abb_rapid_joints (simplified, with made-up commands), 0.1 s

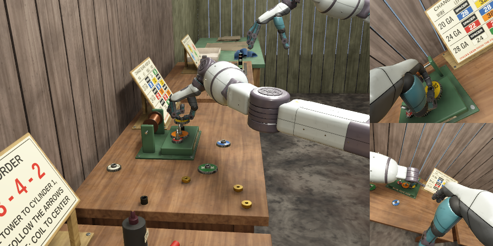R joints 39 114 27 106 106 -75 27, 619 -462 1232, 0 0 -100, 100 0 0, 119, tips 21 -14 152, 30 130 154, 6 130 155. L joints 131 -15 -88 43 55 -80 71, 946 -294 939, 5 1 -100, -98 -20 -5, 3, tips 25 -42 133, 29 -76 136, 9 -56 79. Torso joints 281. Camera 427 1154 1483, 31 -89 -34, -95 -32 -4
T_ROB_R: MoveAbsJ [38.7,113.5,26.7,106.5,106.1,-75.4,26.5], v10, fine, tool0;
T_ROB_R: g_MoveTo 119.0;
T_ROB_R: Set_thumb [21.3,-13.6,151.9];
T_ROB_R: Set_index [30.0,129.6,153.6];
T_ROB_R: Set_middle [5.7,130.2,154.5];
T_ROB_L: MoveAbsJ [130.7,-14.8,-88.2,42.6,54.9,-79.7,71.5], v10, fine, tool0;
T_ROB_L: g_MoveTo 2.9;
T_ROB_L: Set_thumb [25.0,-42.5,132.9];
T_ROB_L: Set_index [28.6,-75.8,135.7];
T_ROB_L: Set_middle [8.6,-55.8,79.1];
Set_torso [280.7];

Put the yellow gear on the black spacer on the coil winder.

T_ROB_R: MoveAbsJ [38.7,113.4,26.6,106.6,106.1,-75.4,26.5], v10, fine, tool0;
T_ROB_L: MoveAbsJ [130.2,-14.7,-89.3,43.0,55.2,-79.0,72.3], v80, fine, tool0;
T_ROB_L: g_MoveTo 0.0;
T_ROB_L: Set_thumb [27.9,-63.2,121.8];
T_ROB_L: Set_index [30.6,-56.0,123.6];
T_ROB_L: Set_middle [8.6,-55.0,79.7];
